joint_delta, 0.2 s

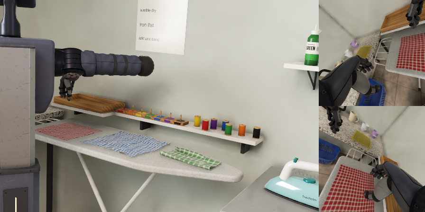R joints 66 87 -67 141 -121 61 -132, 412 -273 1062, 5 1 -100, 97 23 5, 53, tips 15 13 125, 21 81 126, 4 81 125, -12 82 121, -28 84 109. L joints 69 17 -74 127 38 -106 78, 422 -28 1062, 5 -1 -100, -97 24 -5, 52, tips 15 -14 125, 21 -80 125, 4 -81 126, -13 -82 122, -28 -83 110. Torso joints 760. Base. Camera -1452 83 1403, 89 -41 -19, -41 -91 7

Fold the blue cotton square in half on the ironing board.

R500500500501500500500499t500500500i500500500m500500500r500500500l500501500 L500500500501500500500499t500500500i500499500m500499500r500500500 B500500433
